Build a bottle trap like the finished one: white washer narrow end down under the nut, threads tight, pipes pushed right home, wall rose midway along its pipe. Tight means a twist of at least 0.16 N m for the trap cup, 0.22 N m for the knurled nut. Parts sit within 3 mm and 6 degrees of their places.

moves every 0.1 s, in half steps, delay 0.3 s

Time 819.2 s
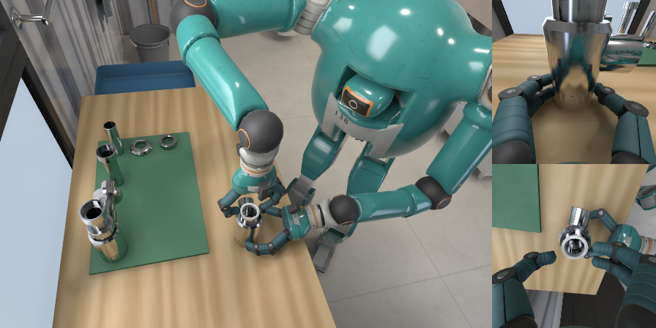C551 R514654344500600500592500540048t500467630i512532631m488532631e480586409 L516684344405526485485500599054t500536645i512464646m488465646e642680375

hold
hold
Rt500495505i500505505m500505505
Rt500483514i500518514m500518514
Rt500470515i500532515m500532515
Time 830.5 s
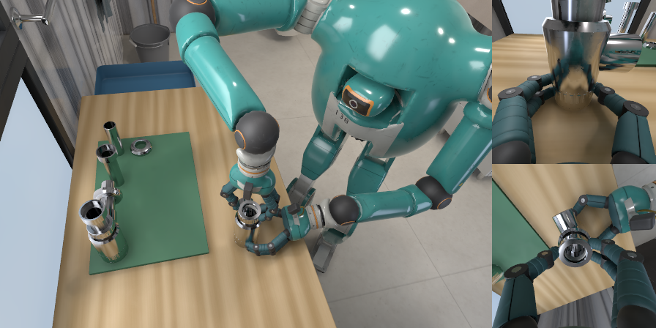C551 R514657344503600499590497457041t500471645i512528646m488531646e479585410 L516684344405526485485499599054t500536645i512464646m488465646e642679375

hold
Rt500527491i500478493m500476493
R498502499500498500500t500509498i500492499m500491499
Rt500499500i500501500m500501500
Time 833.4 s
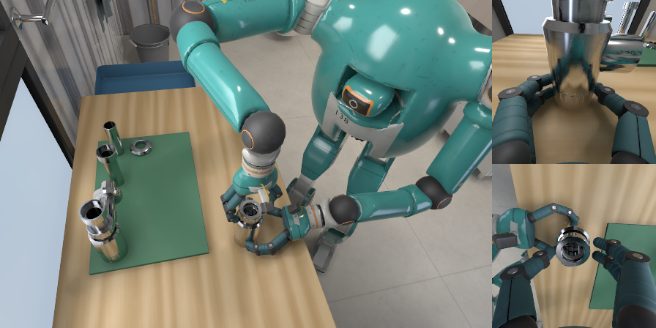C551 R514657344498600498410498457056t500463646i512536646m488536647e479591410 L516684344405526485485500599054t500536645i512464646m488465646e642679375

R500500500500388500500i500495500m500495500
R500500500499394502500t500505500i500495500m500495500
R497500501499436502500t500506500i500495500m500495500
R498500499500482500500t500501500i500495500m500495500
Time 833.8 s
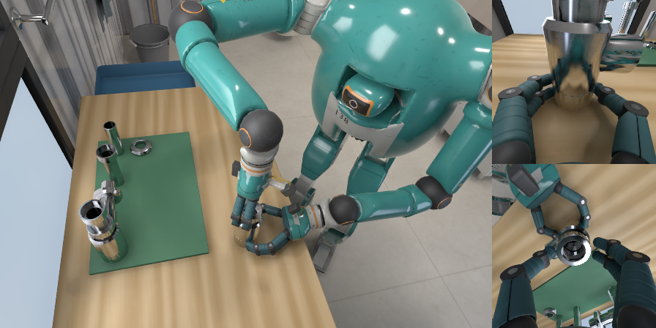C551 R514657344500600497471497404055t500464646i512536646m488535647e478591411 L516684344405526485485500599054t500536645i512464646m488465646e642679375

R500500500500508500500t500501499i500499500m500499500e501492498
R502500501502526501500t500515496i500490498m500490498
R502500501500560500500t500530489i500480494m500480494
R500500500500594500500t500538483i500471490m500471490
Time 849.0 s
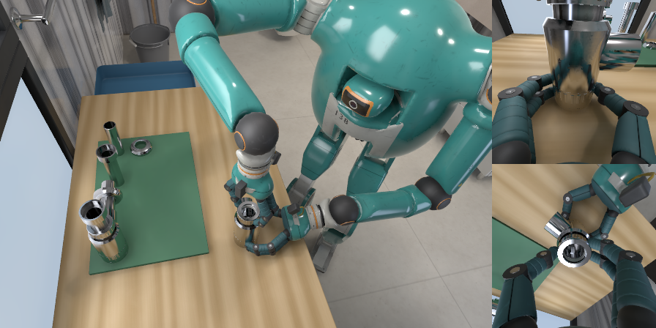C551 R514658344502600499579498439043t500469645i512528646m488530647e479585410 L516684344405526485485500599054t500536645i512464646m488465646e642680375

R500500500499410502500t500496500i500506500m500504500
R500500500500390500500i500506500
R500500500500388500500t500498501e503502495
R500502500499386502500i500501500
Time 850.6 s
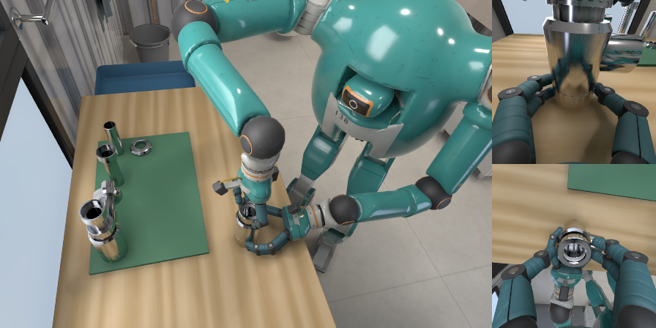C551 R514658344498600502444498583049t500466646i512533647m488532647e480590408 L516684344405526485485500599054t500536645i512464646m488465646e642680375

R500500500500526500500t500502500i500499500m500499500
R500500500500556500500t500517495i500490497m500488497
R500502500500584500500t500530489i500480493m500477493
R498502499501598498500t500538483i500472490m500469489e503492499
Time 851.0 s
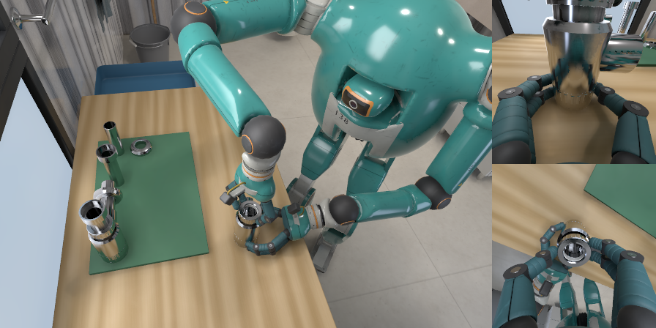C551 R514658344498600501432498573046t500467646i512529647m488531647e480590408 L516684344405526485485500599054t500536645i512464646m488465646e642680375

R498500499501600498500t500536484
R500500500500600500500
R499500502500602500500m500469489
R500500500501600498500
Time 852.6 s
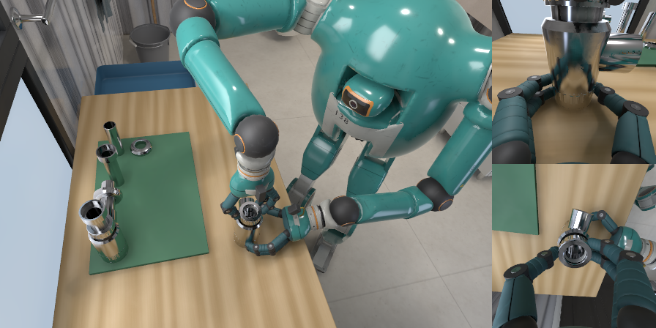C551 R514658344502600502592497540041t500471644i512527646m488531646e480587409 L516684344404526487486499599054t500536645i512464646m488465646e643679374

R499500497499460502500t500497500i500502500m500502500
R501500498499428502500t500496500i500503500m500503500
R501500498499412502500t500495500i500505499m500504499
R501500498500408500500t500503501i500500499m500495500
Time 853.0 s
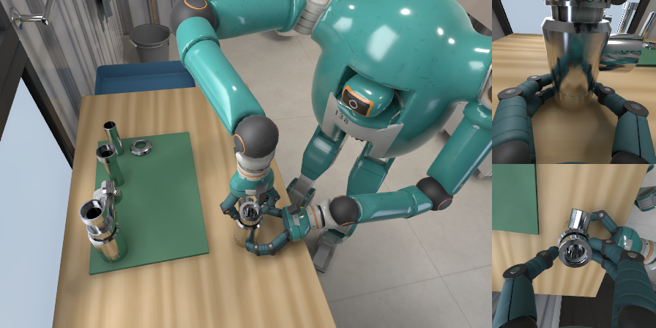C551 R514658344502600502591497541046t500469645i512530647m488533647e480587409 L516684344404526486485499599054t500536645i512464646m488465646e642679374

R500500500500410500500t500504501i500499500m500495500
R500500500499416502500i500500501
R500500500499450502500t500505500m500501500
R502500501500486500500t500514496i500490498m500489498
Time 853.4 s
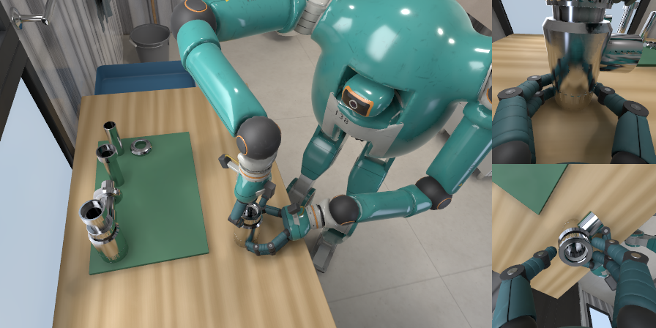C551 R514658344501600503551497586052t500466645i512534646m488535646e480589408 L516684344405526485485500599054t500536645i512464646m488465646e642679375

R502500501500510500500t500526490i500479494m500478494
R500500500500520500500t500535483i500472490m500468489
R500500500500526500500t500534484i500474492
R500498500500530500500t500535484i500472492m500467489
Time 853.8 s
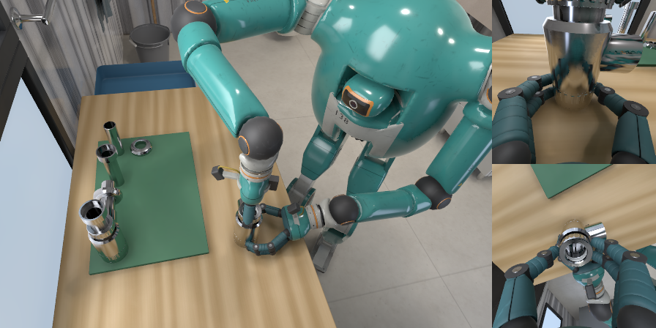C551 R514658344500600502516498599043t500471645i512531646m488532647e480589408 L516684344405526485485500599054t500536645i512464646m488465646e642679375

R499498502500520500500
hold
hold
hold
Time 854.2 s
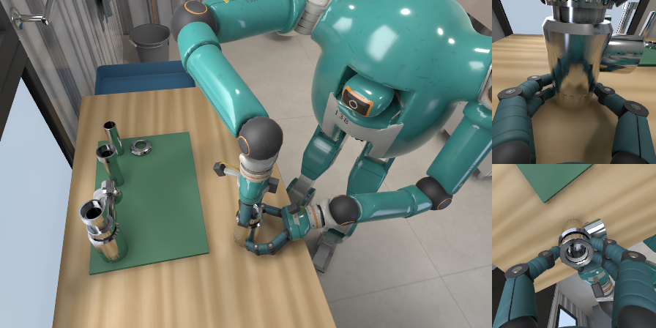C551 R514658344500600502531498595041t500473645i512530646m488532646e480589408 L516684344404526486485500599054t500536645i512464646m488465646e642679375

R500500500500518500500e501494498
R500500500501532498500
R500500500501522498500
R501500498500508500500
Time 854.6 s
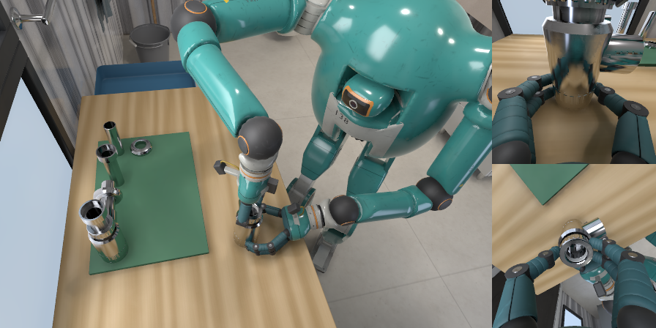C551 R514658344500600502535498593041t500473645i512529646m488532646e480589408 L516684344404526486486500599054t500536645i512464646m488465646e643679374

R501500498i500476492m500466488
hold
Rt500527489i500481494m500474492
Rt500509498i500493499m500491499
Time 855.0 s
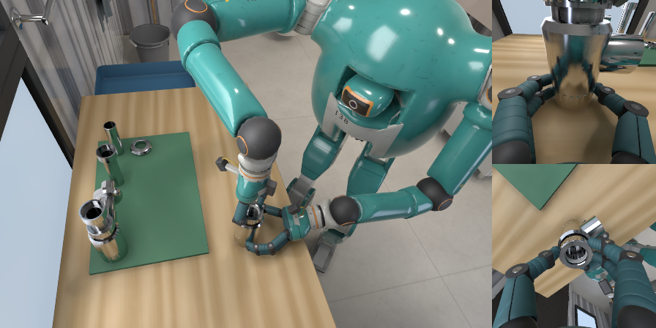C551 R514658344500600503547497588040t500473645i512528646m488532647e480589408 L516684344404526486486500599054t500536645i512464646m488465646e643679374

Rt500499500i500501500m500501500
Rt500498500i500502500m500502500
Rt500497500i500503500m500503500
Rt500496500i500504500m500503500
Rt500492500i500507500m500505500
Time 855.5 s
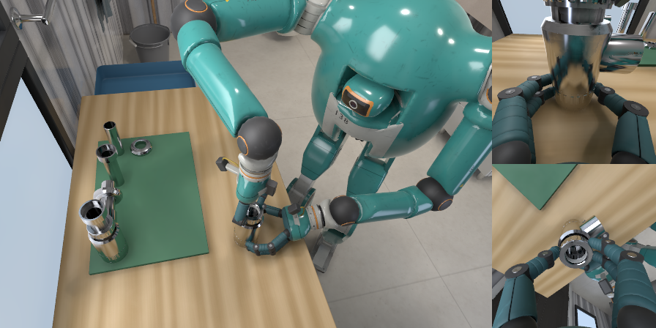C551 R514658344500600503547497588043t500471645i512529646m488533647e480589408 L516684344404526486486500599054t500536645i512464646m488465646e643679374

Ri500507500m500502500
Rt500496501i500504500m500499500
Ri500501500m500499500
hold
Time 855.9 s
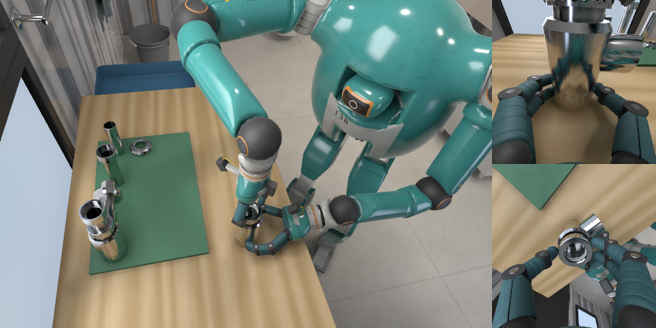C551 R514658344501600503547497588055t500465645i512535646m488538647e480589408 L516684344405526485485500599054t500536645i512464646m488465646e642680375

R500498500
R500496500
R500488500
R497478501 Li500531491m500531490
R487466506500494500500
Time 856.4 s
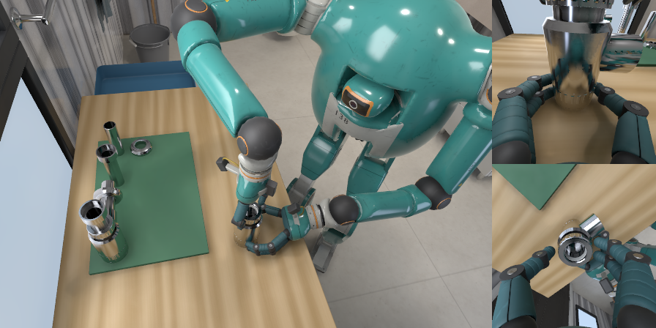C551 R514658344501600503548497588058t500462646i512538646m488538647e480589408 L516684344405526485485500599054t500536645i512464646m488465646e642680375

R470462514500488500500
R439472525498488499500
R413488534498488499500
R401498543500488500500
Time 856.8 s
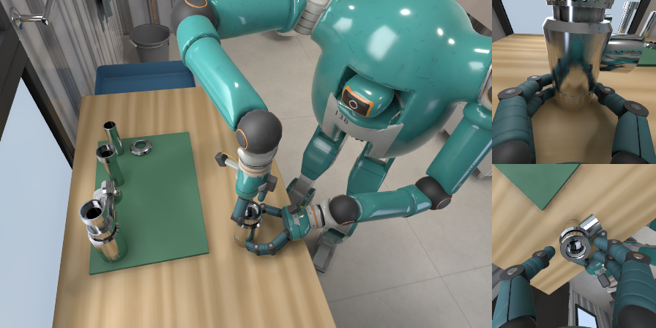C551 R513653344500600503546497589058t500462646i512538646m488538647e480586409 L516684344405526485485500599054t500536645i512464646m488465646e642680375

R398500543499486502500
R398498543499486502500e477492564
R399500542499486502500
R400500540499484502500
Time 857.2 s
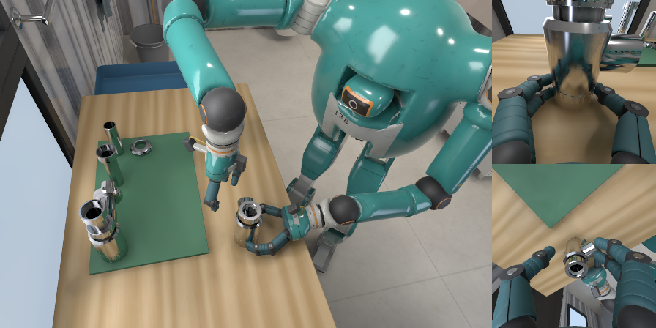C551 R493650352501600502536498593058t500462646i512538646m488538647e472585425 L516684344405526485485500599054t500536645i512464646m488465646e642680375

R401502543500484500500
R401498543500484500500
R398500543499484502500
R399500542499486502500
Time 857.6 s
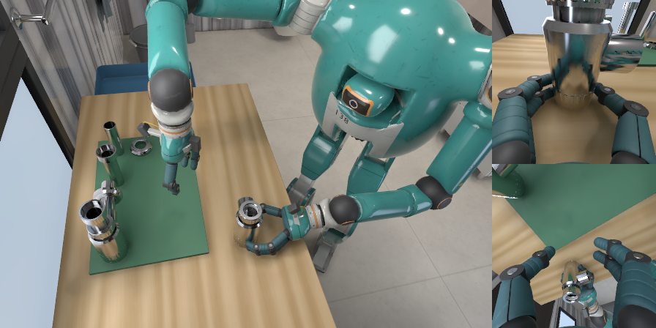C551 R471650361500600501525499597058t500462646i512538646m488538647e469584436 L516684344405526485485500599054t500536645i512464646m488465646e642679375

R401500543499486502500
R404500540499486502500
R414500537501486503500
R431500529501488503500
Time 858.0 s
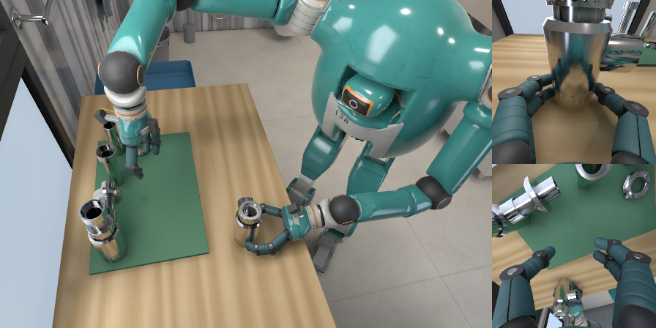C551 R449649371501600501514499599058t500462646i512538646m488538647e467586443 L516684344405526485485500599054t500536645i512464646m488465646e642679375

R451500521499492502500
R468500513499496502500
R480500509
R491500503502498501500e502494497
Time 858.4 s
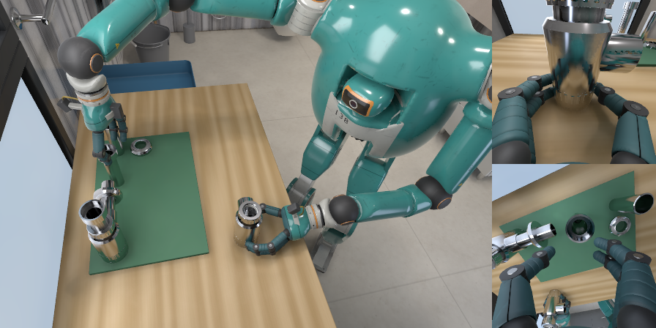C551 R433649377500600500506500600058t500462646i512538646m488538647e467587443 L516684344405526485485500599054t500536645i512464646m488465646e642679375

hold
hold
hold
hold
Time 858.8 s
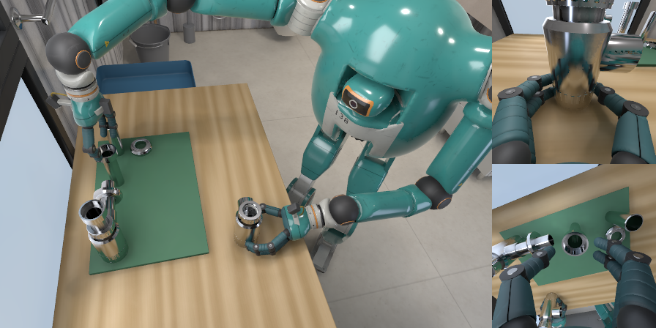C551 R428650379500600500503500600058t500462646i512538646m488538647e467587443 L516684344405526485485500599054t500536645i512464646m488465646e642679375

hold
hold
R501500498
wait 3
R499516502
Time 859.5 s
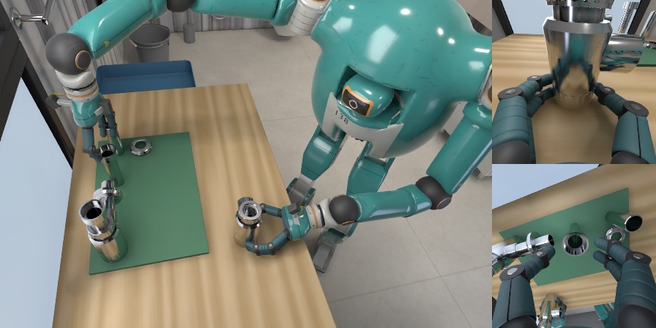C551 R428650379500600500503500600058t500462646i512538646m488538647e467587443 L516684344405526485485500599054t500536645i512464646m488465646e642679375

R497532501t500504500i500496500m500496500
R499534502t500505500i500495500m500495500
R500524500t500505500i500495500m500495500
R500512500t500506500i500495500m500495500
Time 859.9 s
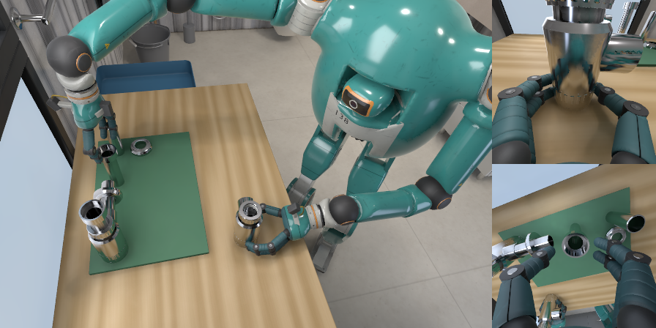C551 R428653379500600500503500600057t500463646i512537646m488537647e467588442 L516684344405526485485500599054t500536645i512464646m488465646e642679375

Rt500506500i500495500m500494500
Rt500506500i500495500m500494500
Rt500506500i500495500m500498500
Rt500501499i500495500m500500499
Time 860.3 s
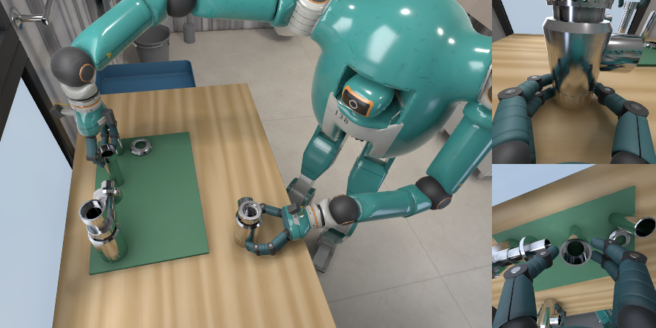C551 R428656379500600500503500600044t500470646i512531646m488531647e467590442 L516684344405526485485500599054t500536645i512464646m488465646e642679375

Rt500514496i500490498m500488497
R500492500t500528489i500480494m500477493
R500480500t500531487i500478493m500475493
R500470500498498499500t500527489i500480493m500478493
R506464499500492500500t500526490
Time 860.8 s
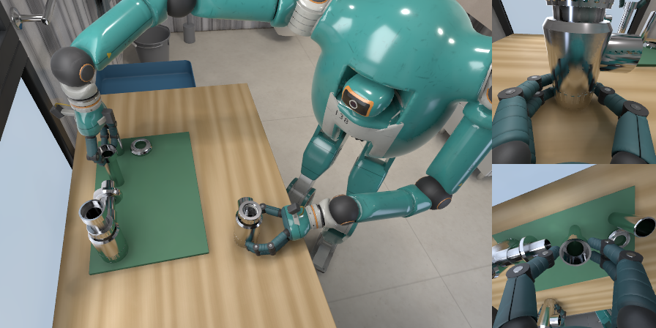C551 R428656379500600500503500600040t500472646i512528647m488529647e467590442 L516684344405526485485500599054t500536645i512464646m488465646e642679375

R523462491500478500500t500529487i500477492m500475492
R545462482500464500500t500532485i500475491m500472491
R568464473500460500500t500535483i500472490m500470489
R586466467500462500500
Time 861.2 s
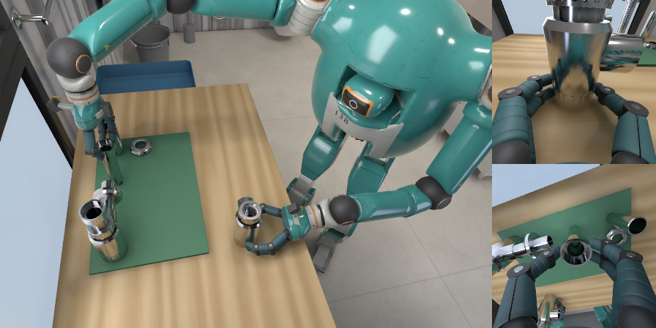C551 R428651379500600500500500600038t500474645i512528646m488529647e467587443 L516684344405526485485500599054t500536645i512464646m488465646e642679375

R593466463500460500500
R594466461500456500500
R597468461501454498500e507480478
R596468462501452498500
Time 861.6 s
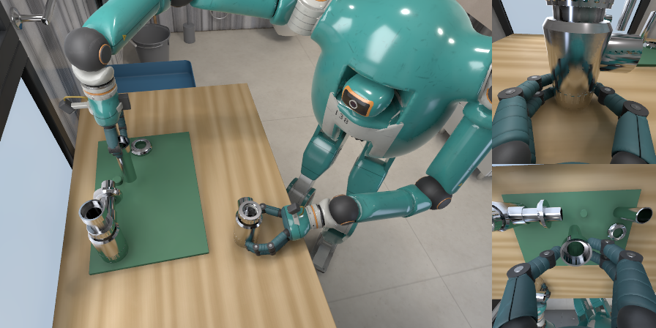C551 R445642373499600500469500595037t500474645i512528646m488529647e468583444 L516684344405526485485500599054t500536645i512464646m488465646e642679375

R596468462501452498500
R596468462498454499500
R596468462498452499500
R596468462500452500500
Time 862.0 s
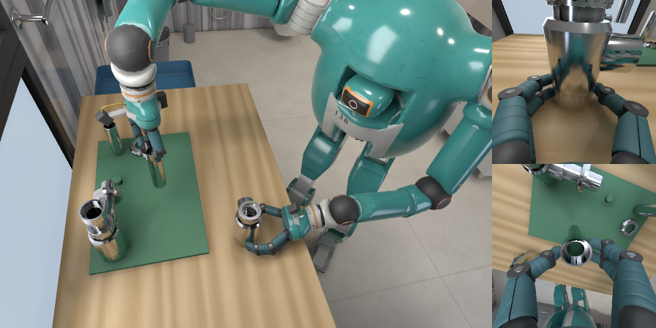C551 R463636366499600500441499581037t500474645i512528646m488529647e469580440 L516684344405526485485500599054t500536645i512464646m488465646e642680375

R597468461501456498500
R593470463501458498500
R587472466500462500500e526480450
R573480471500468500500
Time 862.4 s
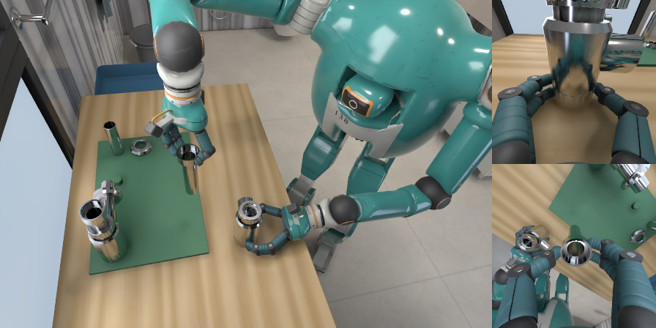C551 R484629357499600500416500554037t500474645i512528646m488529647e471578431 L516684344405526485485500599054t500536645i512464646m488465646e642680375

R557490478500470500500
R539500485498472499500
R522502493498478499500
R508504498501486498500
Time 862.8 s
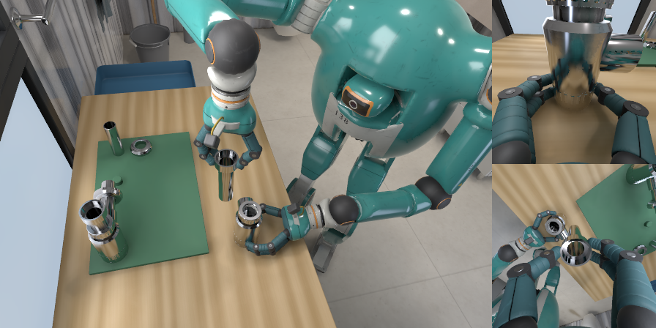C551 R503623350499600500404499528037t500474645i512528646m488529647e477574419 L516684344405526485485500599054t500536645i512464646m488465646e642680375

hold
R500502500500498500500
hold
hold
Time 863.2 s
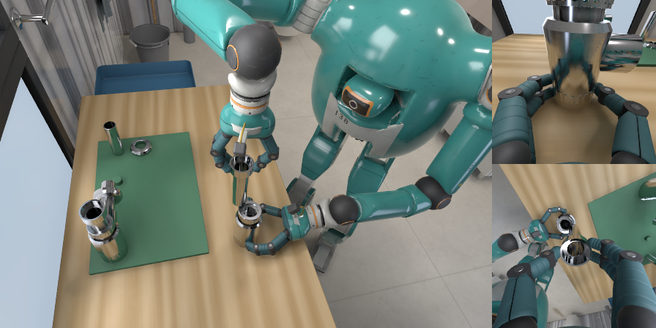C551 R508623348500600500401500511037t500474645i512528646m488529647e478575416 L516684344405526485485500599054t500536645i512464646m488465646e642680375

hold
R509502494
R520504487499500502500
R529506481
R532508480
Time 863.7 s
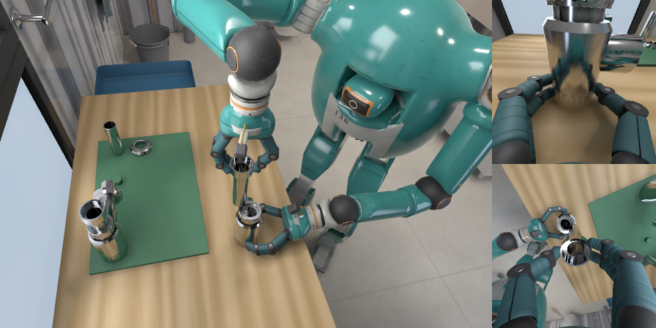C551 R508624348500600500401500511037t500474645i512528646m488529647e479575415 L516684344405526485485500599054t500536645i512464646m488465646e642680375

R520514487
R508516495
R502514501
R500510500
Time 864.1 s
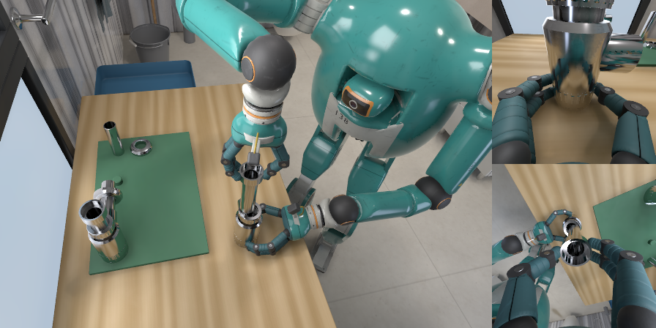C551 R514625344499600500401499510037t500474645i512528646m488529647e481576411 L516684344405526485485500599054t500536645i512464646m488465646e642680375

hold
R500502500i500471489
hold
hold
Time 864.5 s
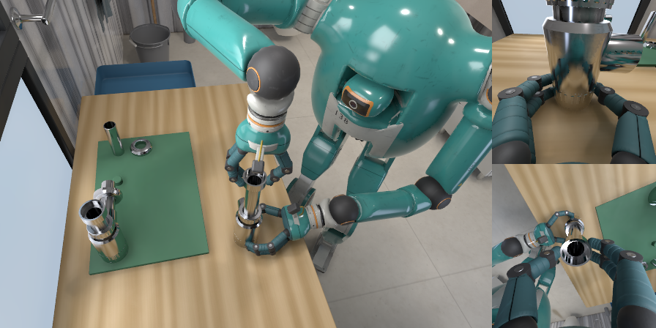C551 R515628344499600500401499510037t500474645i512528646m488529647e481577410 L516684344405526485485500599054t500536645i512464646m488465646e642680375

R500508500
R500520500
R500534500502500501500
R500544500
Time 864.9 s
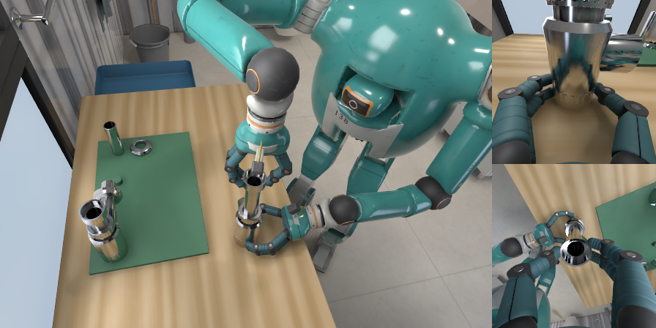C551 R515629344499600500401499510037t500474645i512528646m488529647e481578410 L516684344405526485485500599054t500536645i512464646m488465646e642680375

R500548500
R500544500
R500538500
R500530500
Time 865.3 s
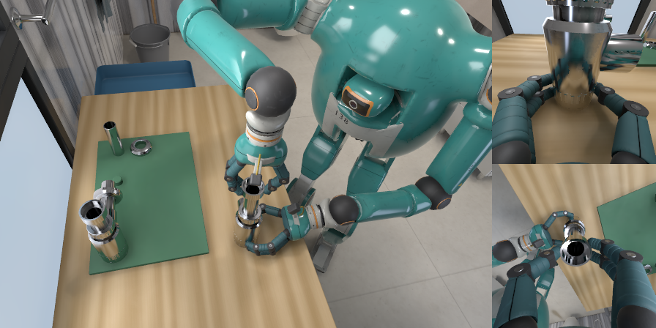C551 R515637344499600500401499510037t500474645i512528646m488529647e481581409 L516684344405526485485500599054t500536645i512464646m488465646e642680375

R499520502499500502500
R500512500
hold
R499506502
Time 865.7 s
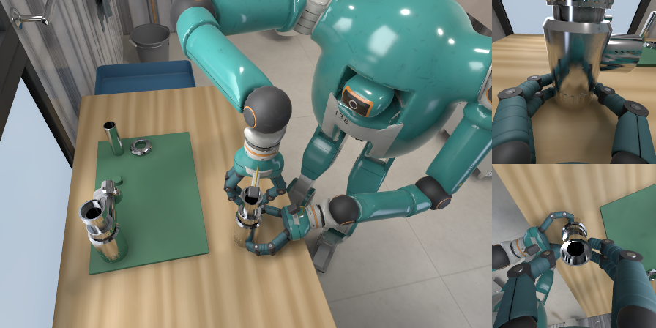C551 R515644344499600500401499510037t500474645i512528646m488529647e480585409 L516684344405526485485500599054t500536645i512464646m488465646e642680375

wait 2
Rt500526489i500478492m500477493
Rt500509497i500492498m500492498
Rt500499500i500501500m500501500
Rt500499500i500502500m500502500
Rt500498500i500503500m500503500
Rt500497500i500504500m500504500
